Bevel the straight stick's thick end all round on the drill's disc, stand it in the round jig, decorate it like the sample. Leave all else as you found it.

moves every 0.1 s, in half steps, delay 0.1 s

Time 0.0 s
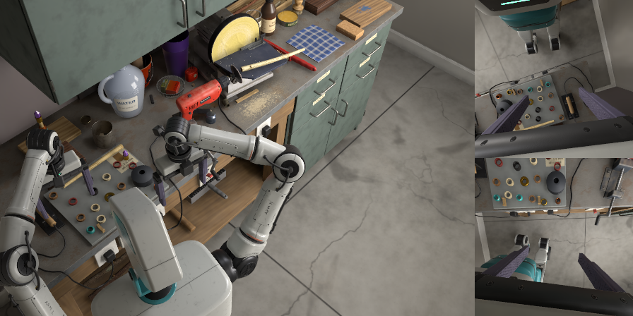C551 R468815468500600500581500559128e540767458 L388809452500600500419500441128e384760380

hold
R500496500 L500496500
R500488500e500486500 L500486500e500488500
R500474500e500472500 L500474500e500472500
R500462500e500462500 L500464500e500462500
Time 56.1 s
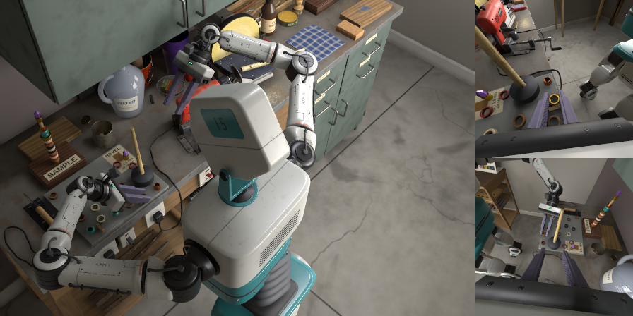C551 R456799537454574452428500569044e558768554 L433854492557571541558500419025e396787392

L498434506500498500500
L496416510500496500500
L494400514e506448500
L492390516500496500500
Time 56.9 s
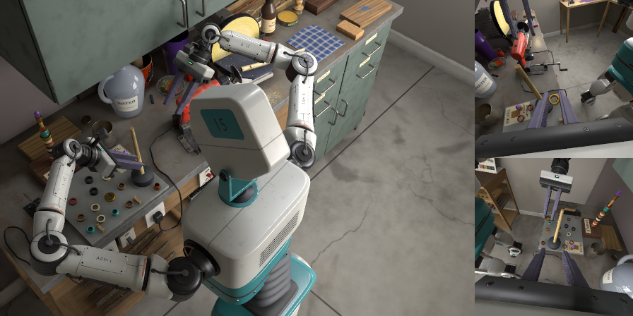C551 R456799537454574452428500569044e557768553 L430811497555571544563500422025e399767393

L492388518500496500500e520448520
L488402522500496500500e520458526
L484428534
L480456542502498500500
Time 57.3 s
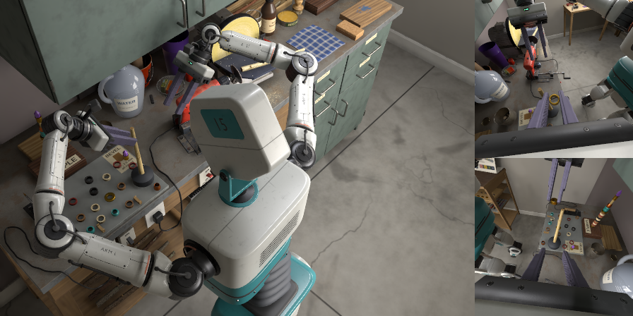C551 R456799537454575452428500569044e557768554 L428791501554571545565500424025e403759397

L482486538
L486502526
L492504514
hold
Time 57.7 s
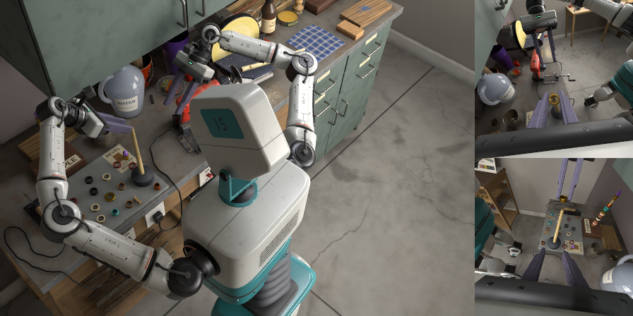C551 R456799537454575452428500569044e557768554 L424788509554571546565500424025e405758407

hold
hold
hold
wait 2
L510504512
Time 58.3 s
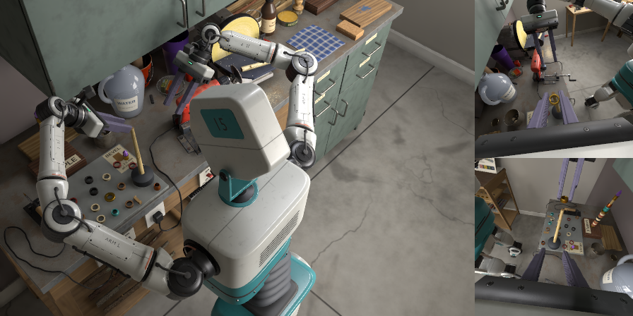C551 R456799537454574452428500569044e557768554 L424788509553571546565500424025e405758407

L520512522
L522520524
L518528518
L510540508
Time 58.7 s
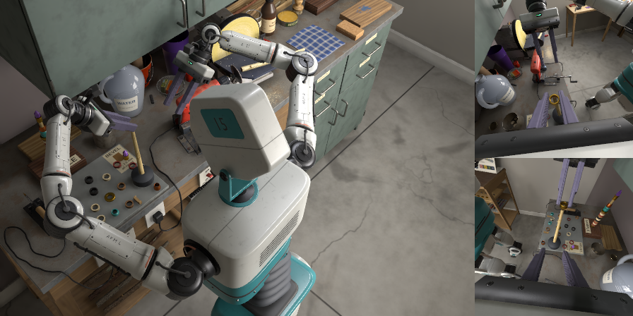C551 R456799537454574452428500569044e557768554 L428791513553571546565500424025e406759409

L504554502
L500576498
L500596498e484536490
L500608498500500498500
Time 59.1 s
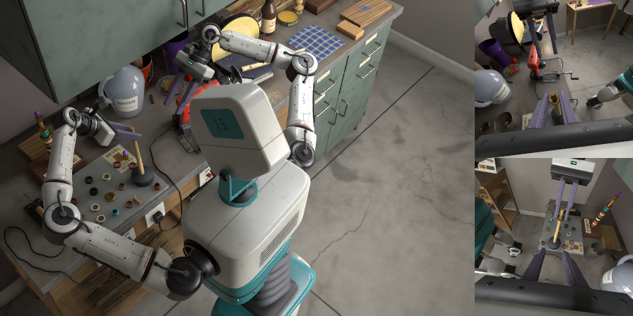C551 R456799537454574452428500569044e557768554 L429805513553571546565500424025e404764409

L500614500
L500614500
L502610498
L502594498
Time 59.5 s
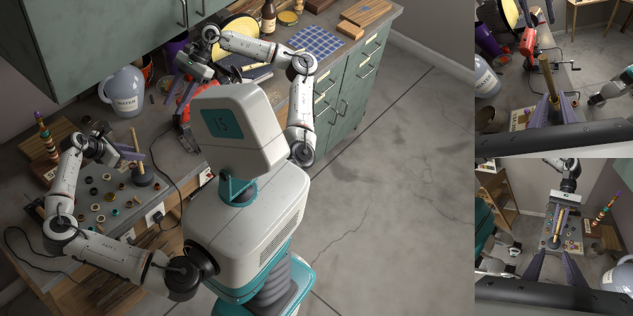C551 R456799537454575452428500569044e557768554 L429830513554571546565500424025e400775408

L504574498e498530506
L502554498
L502536500500500500511
L500518500
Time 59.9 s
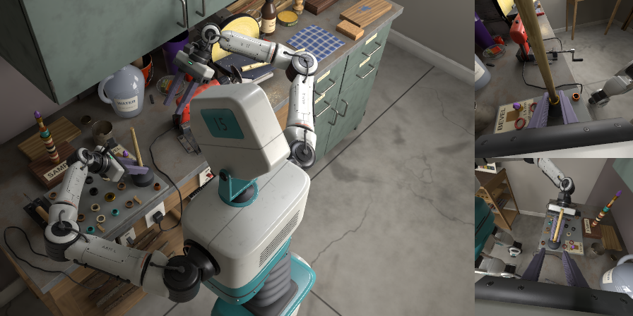C551 R456799537454575452428500569044e557768554 L430845513554571546565500424025e400783408

L500506500
hold
L498500498
L488496490
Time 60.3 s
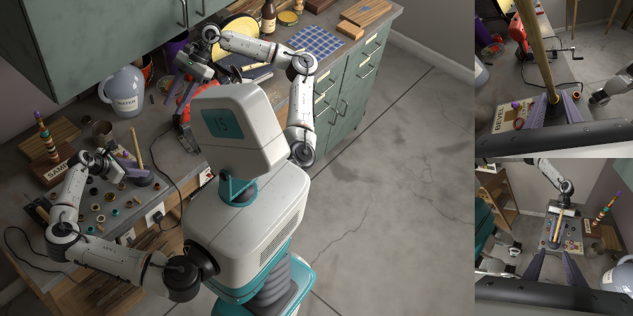C551 R456799537454574452428500569044e557768554 L430847513554570546565500424036e400785408

L474494478
L458492468
L448494459
L442500463
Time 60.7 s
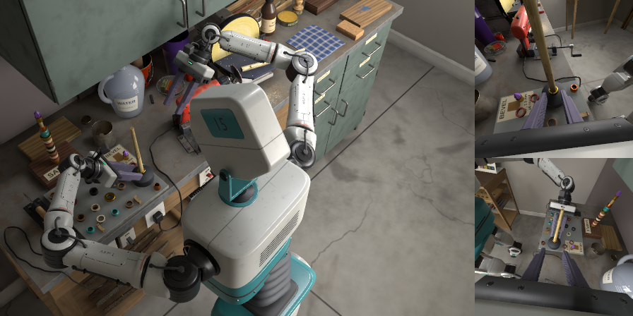C551 R456799537454574452428500569044e557768554 L423845508554571546565500424036e398785404

L442506471
L454510481
L470508490
L484504496
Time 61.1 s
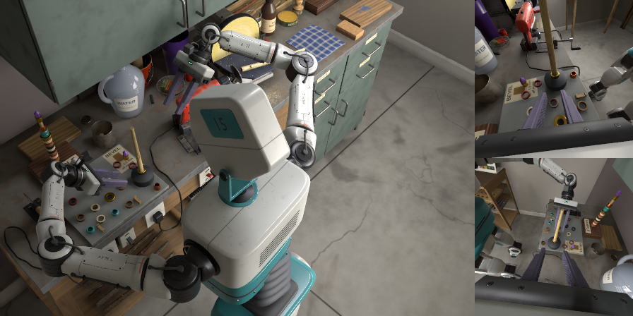C551 R456799537454574452428500569044e558768554 L412847502554570546565500424036e397787400

L492502500
hold
hold
hold
L504518504500498502500
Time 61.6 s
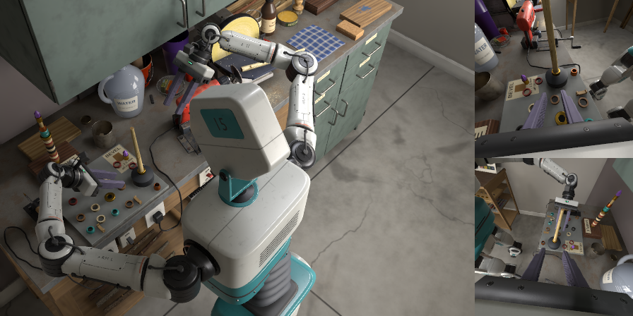C551 R456799537454574452428500569044e558768554 L411847502554570546565500424036e397787400

L508536508
L510540508e502508512
L508534508500500500464e502508514
Re500500500 L504520506e502508508
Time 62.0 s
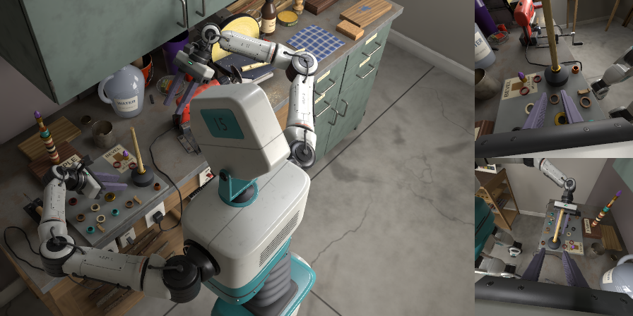C551 R456799537454575452428500569044e557768554 L412853503553571546566500425036e398789401

L502508500e500506500
hold
L500498500
L500478502
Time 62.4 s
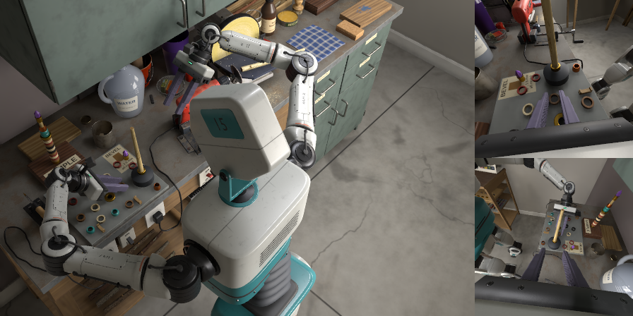C551 R456799537454575452428500569044e557768554 L413856503553571546566500425027e398790402

L500456500
L500430500
L502410500
L504390502
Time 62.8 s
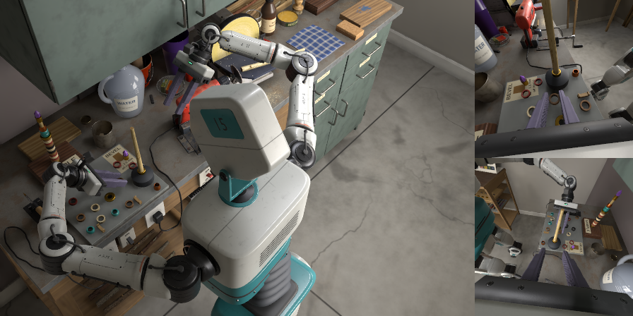C551 R456799537454574452428500569044e557768554 L413847503553571547566500425027e398786401

L504380502
L504374502e510436506
L504374502
L504374502
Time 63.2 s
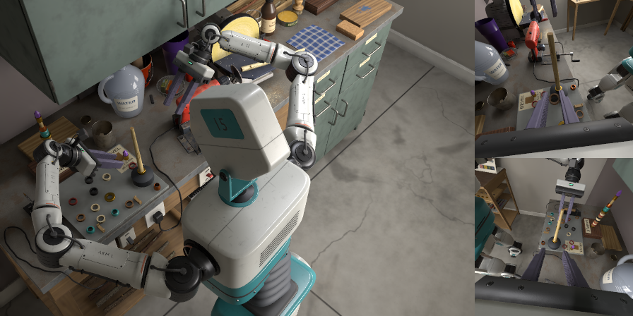C551 R456799537454574452428500569044e557768554 L413821504553571546566500425027e399774400

L506378504
L516390512
L532410520
L550448531e522464528
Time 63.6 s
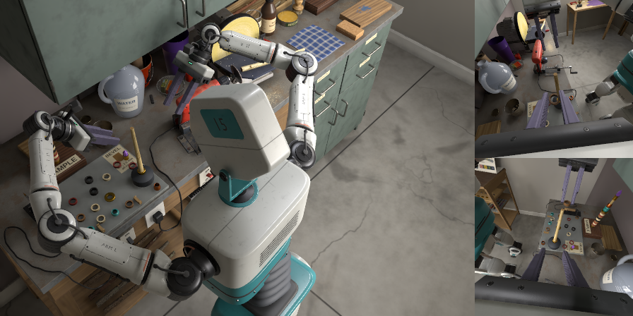C551 R456799537454575452428500569044e557768554 L415795505553571546566500425027e403762404

L562482537500500500500
L554502533
L538504524
L520502512
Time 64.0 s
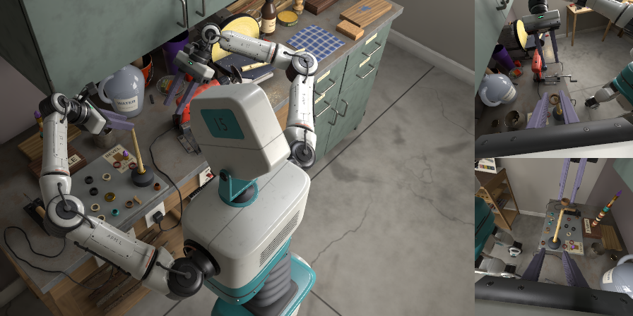C551 R456799537454574452428500569044e557768553 L428788513553571546566500425027e407757410

hold
hold
hold
L496516498
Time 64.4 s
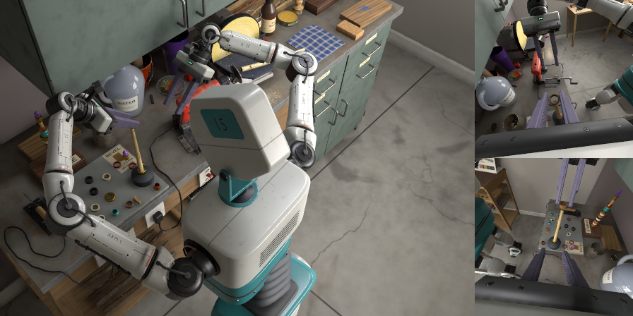C551 R456799537454575452428500569044e557768554 L429788514553571546566500425027e407757410

L494532498500502500500
L496544498
L498554498
L500572498
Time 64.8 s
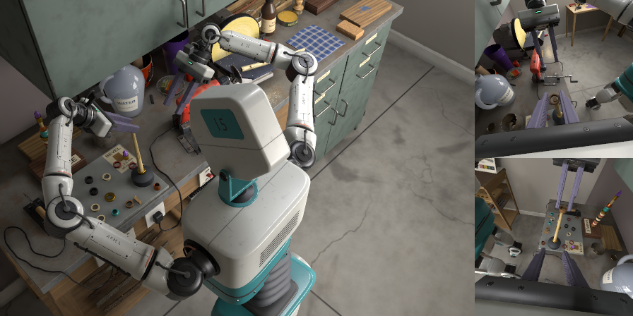C551 R456799537454574452428500569044e557768553 L428794513553571546565500424027e405760410

L500588500
L500602500e484542492
L500610498e486544494
L502612498e488548496
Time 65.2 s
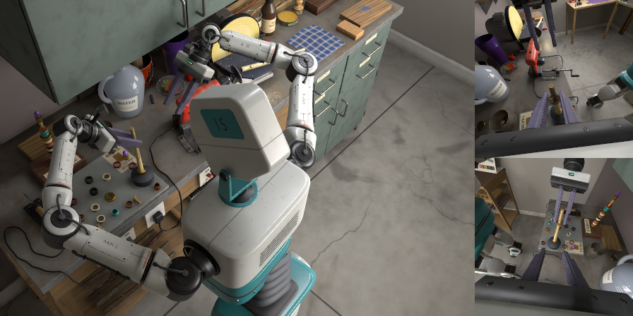C551 R456799537454574452428500569044e557768554 L429816513554571546565500424027e401771408

L502606498e490550498
L502588500e494542502
L502570500e498530506
L502552500
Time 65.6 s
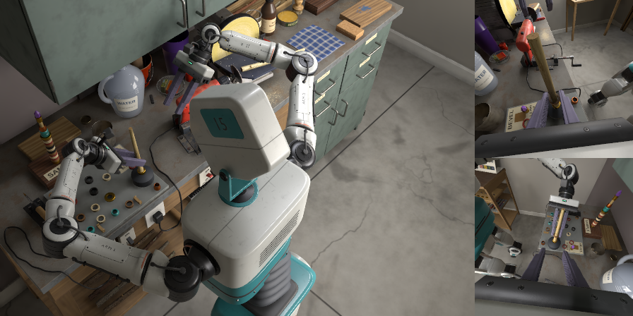C551 R456799537454575452428500569044e557768554 L429837513554571546565500424027e400780408

L500534500500500500510
L500516498
L500506500
hold
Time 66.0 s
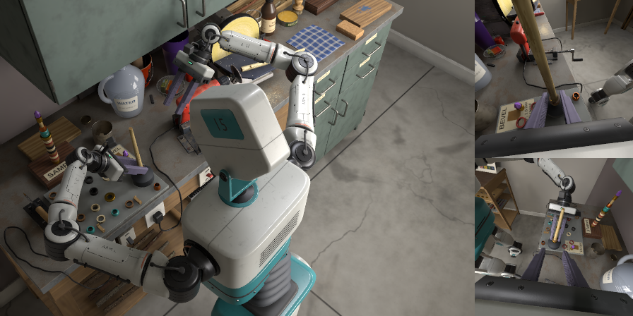C551 R456799537454574452428500569044e557768553 L429844513554571546565500424037e400782408

L498500498
L486496488
L470494476
L450492473500498500500
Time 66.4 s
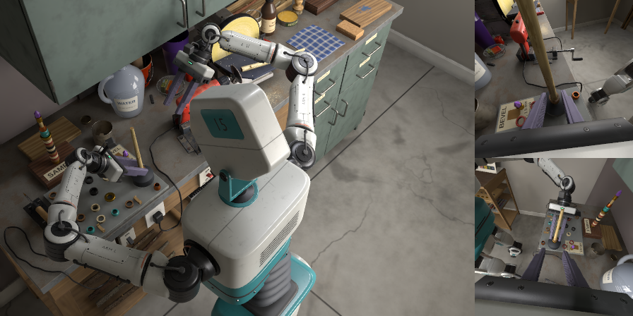C551 R456799537454574452428500569044e557768553 L428844512554571546565500424037e399782407

L436496481500496500500
L434506519500494500500
L437516557500492500500
L445520571500492500500
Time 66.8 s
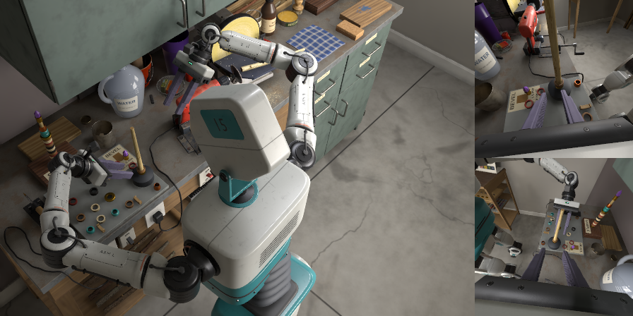C551 R456799537454575452428500569044e557768553 L415843510552571547567500426037e399784406

L451518565500492500500
L465512548
L480508532500496502500
L488504520
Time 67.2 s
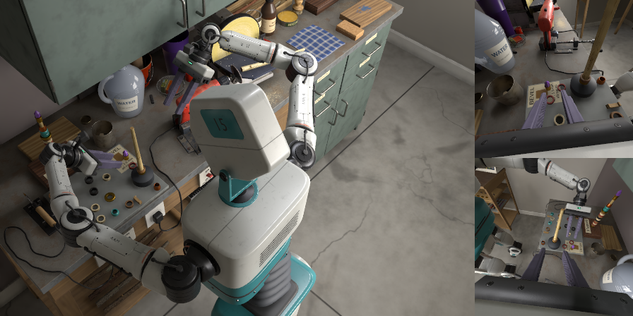C551 R456799537454575452428500569044e557768553 L404847523551571549570499429037e407791425

hold
L498502504
L498500502500498500500
hold
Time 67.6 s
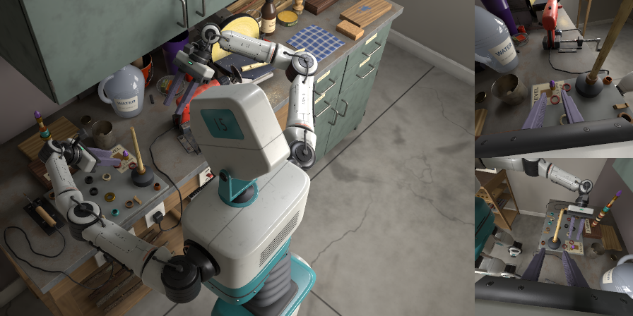C551 R456799537454575452428500569044e557768553 L403847525549571550571500430037e408791427

hold
L504518504
L508536508
L510540510
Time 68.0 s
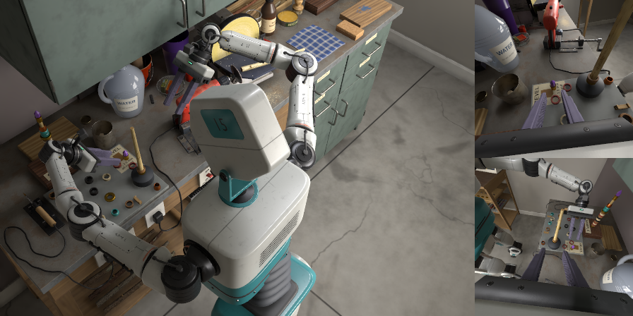C551 R456799537454574452428500569044e557768553 L404849525549571550572500430037e409792427

L508534510500500500463
L504520506
hold
L500500500
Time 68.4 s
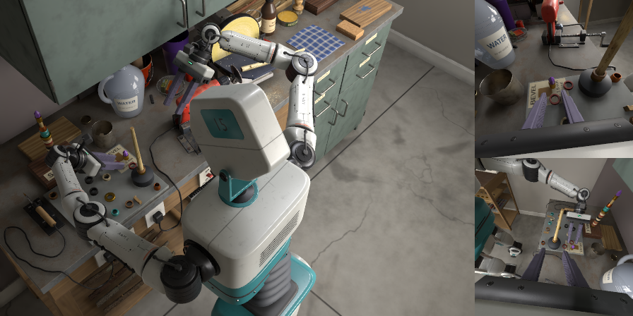C551 R456799537454575452428500569044e557768553 L405856527550571550572499430033e411796430

hold
hold
L500498500
L500480500
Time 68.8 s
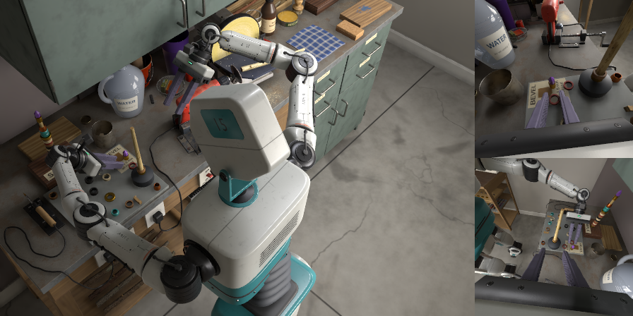C551 R456799537454574452428500569044e557768553 L405856527549571550572500430028e411796430

L502460494
L512448476e467456446
Re502494498 L524444458e455448423
L531430448e461442418
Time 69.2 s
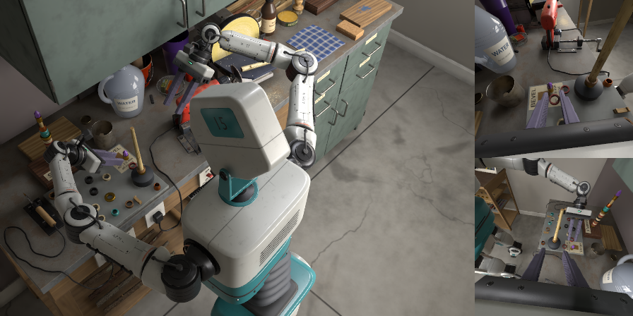C551 R456799537454574452428500569044e558767553 L408845523549571551572500431028e404787420

L533410444
L528388456
L520378472
L512374486
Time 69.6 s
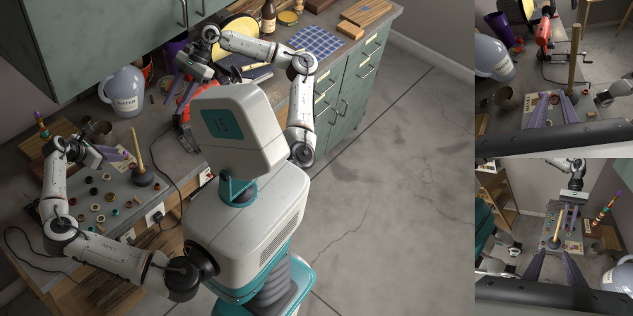C551 R456799537454574452428500569044e558767553 L414823513549571551572500431028e400774407

L510374492
L510376494e518440502
L512380494
L530406498
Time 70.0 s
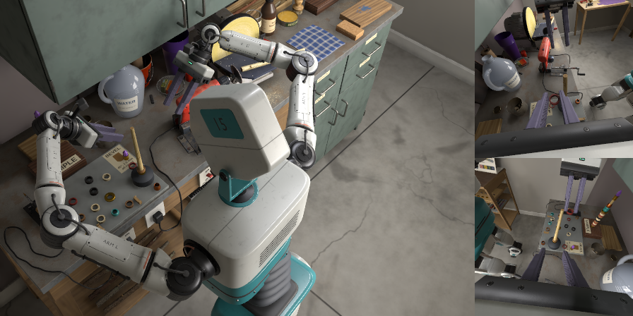C551 R456799537454574452428500569044e558767553 L415799512549571550572500430028e403764407

L554444505
L560476509
L550494509
L530502506
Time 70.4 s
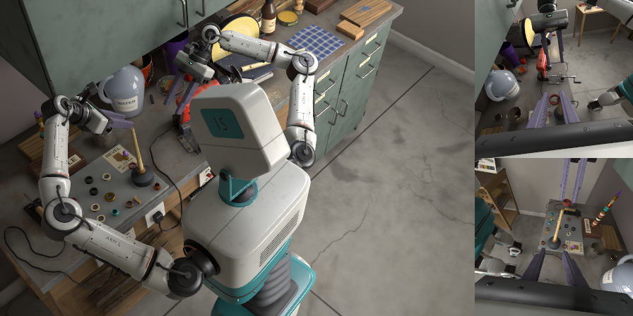C551 R456799537454574452428500569044e558767553 L426788513549571550572500430028e406757407

hold
L502502500
hold
hold
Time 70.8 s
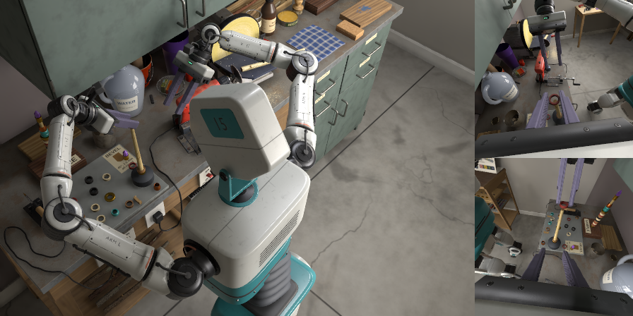C551 R456799537454574452428500569044e558767553 L429788513549571550572500430028e406756407

L498510500
L498524500
L500538500502500500500
L500546500
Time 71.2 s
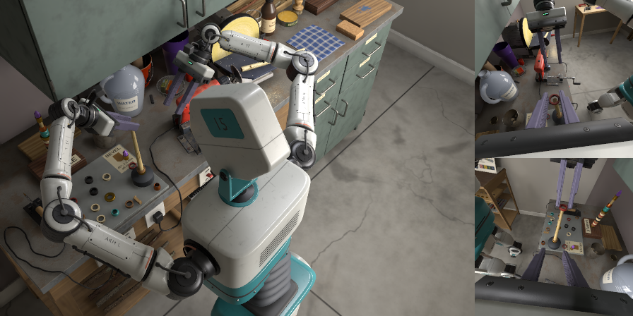C551 R456799537454574452428500569044e558767553 L428792513549571550572500430028e405757406

L500560500e490520492
L500578500e488528494
L500594500e486536494
L500604498
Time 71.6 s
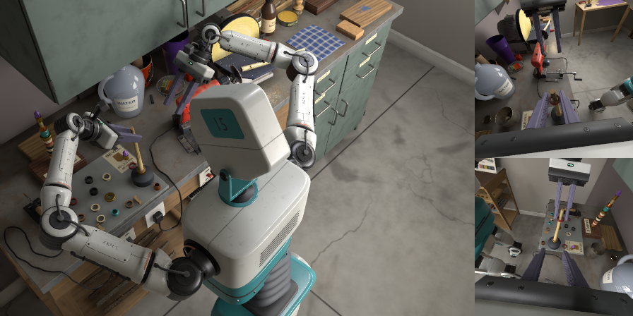C551 R456799537454574452428500569044e558767553 L429807514549570551572500430028e403763405

L500606498
L502604498
L502592500
L500574500
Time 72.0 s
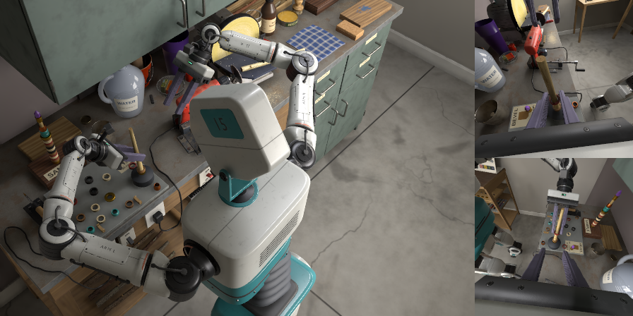C551 R456799537454574452428500569044e558767553 L429830513550570551571500430028e400773404

L502554500
L502540500500500500510
L500524500
hold
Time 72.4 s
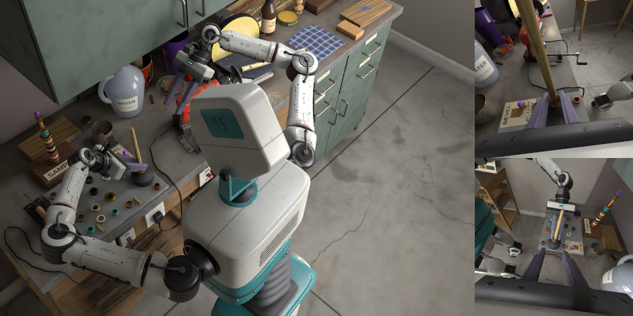C551 R456799537454575452428500569044e558767553 L429841513550570551571500430028e399780405

L500500500
hold
L492498492
L478494478e496488478
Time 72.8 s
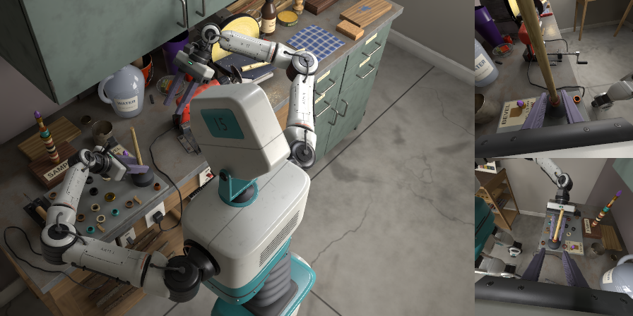C551 R456799537454574452428500569044e558767553 L429841513550570551571500430038e399781405

L460492466e494490470
L444494461e492504466
L426506477
L414520503
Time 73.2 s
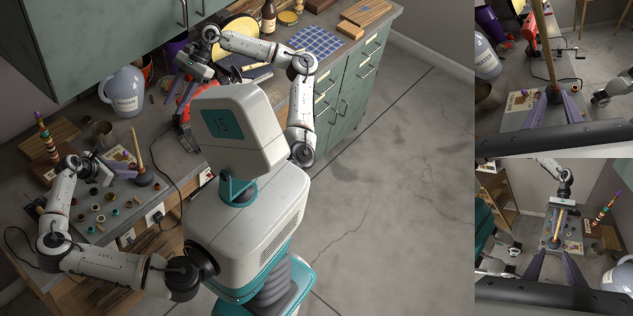C551 R456799537454574452428500569044e558767553 L417840506549570551572500430038e397781399

L416530521
L422528525
L438522519
L458514514
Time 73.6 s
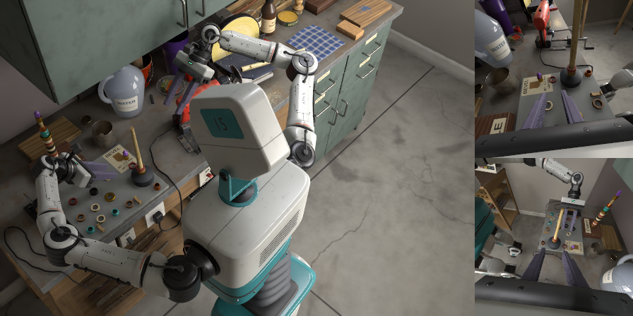C551 R456799537454575452428500569044e558767553 L401846510550570551571500430038e399787407

L476508510
L490504506
L496502502
L498500502
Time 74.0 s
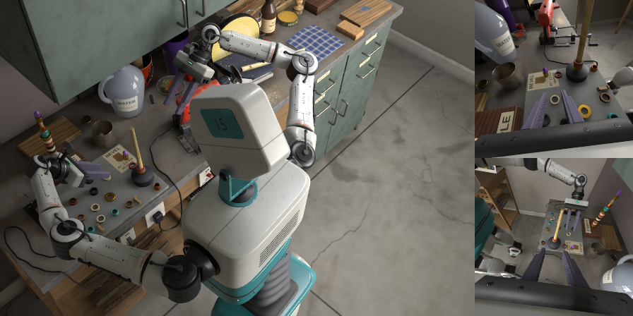C551 R456799537454575452428500569044e558767553 L397847511550570551571500430038e401790413

hold
hold
L500502500
L504518504
L508534508498500502500
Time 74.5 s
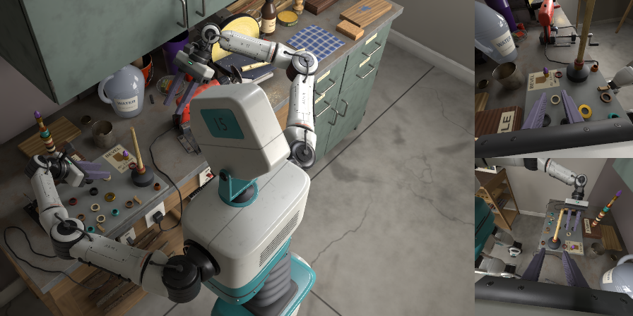C551 R456799537454574452428500569044e558767553 L397847511550570551571500430038e401790413

L510540508
L508534508500500500462
L506520504
hold
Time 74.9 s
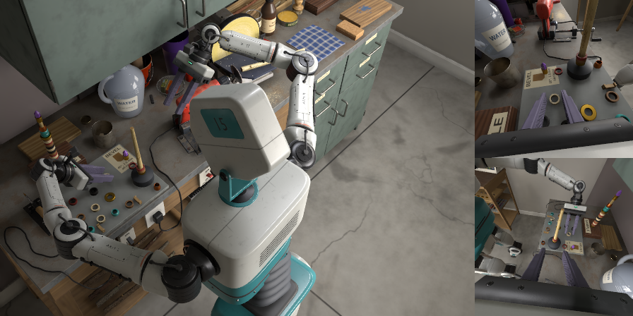C551 R456799537454575452428500569044e558767553 L398855513549571550571500430038e402793415

hold
L500500500
hold
L500496500
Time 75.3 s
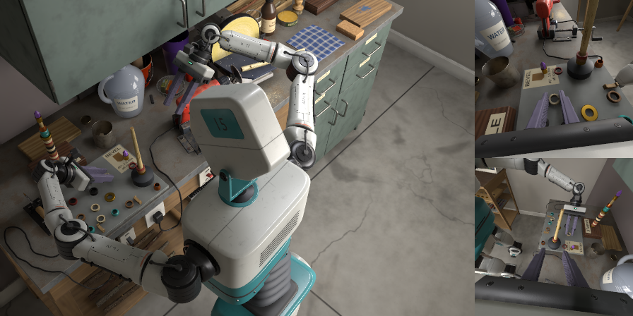C551 R456799537454575452428500569044e558767553 L399856513549571550571500430027e402794415

L500480500
L504460498
L526444488
Re500500500 L546430479e481444446
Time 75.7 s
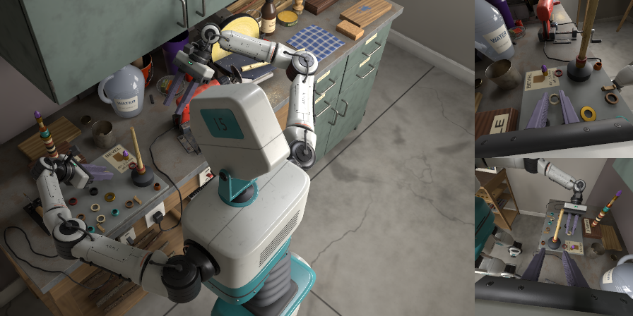C551 R456799537454574452428500569044e558767553 L399851513549571550571500430027e402791414

L554412481500500500500
L550396487
L540386498
L528382506
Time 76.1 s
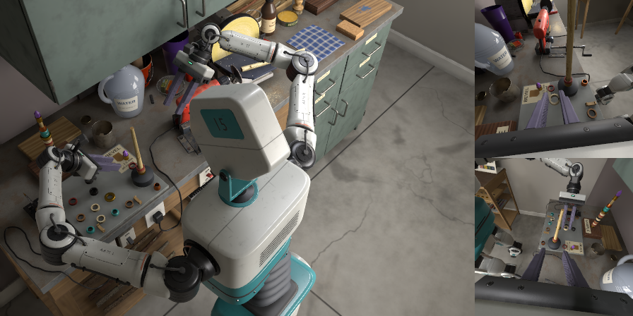C551 R456799537454574452428500569044e558767553 L410833510548571551572501431027e399778404

L522380512
L518378512e520442518
L520380512e524442520
L524390512e526446522
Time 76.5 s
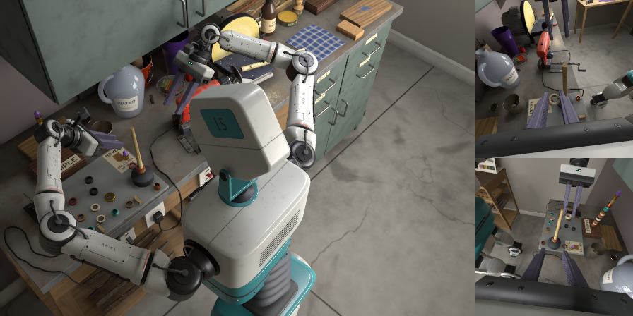C551 R456799537454574452428500569044e558767553 L415806511549571550572500430027e402766405

L542420510
L556454507
L554484503
L540498500
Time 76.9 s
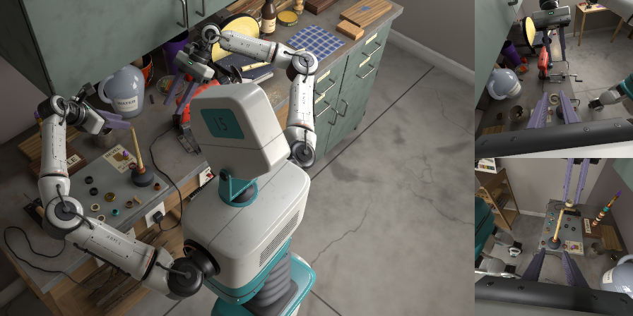C551 R456799537454574452428500569044e558767553 L423788513549571550572500430027e406757408

L520502500
L506500500
hold
hold
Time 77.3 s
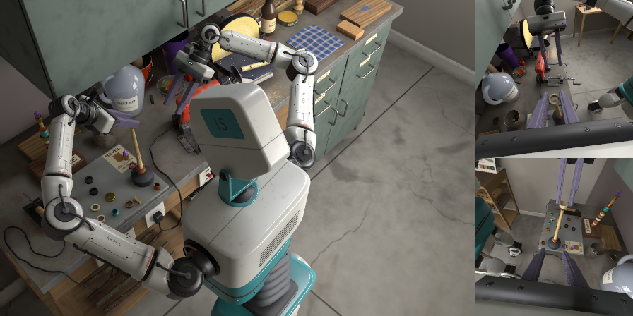C551 R456799537454574452428500569044e558767553 L429788514549571550572500430027e406756407

L498516500
L496532500
L498542500
L500550500
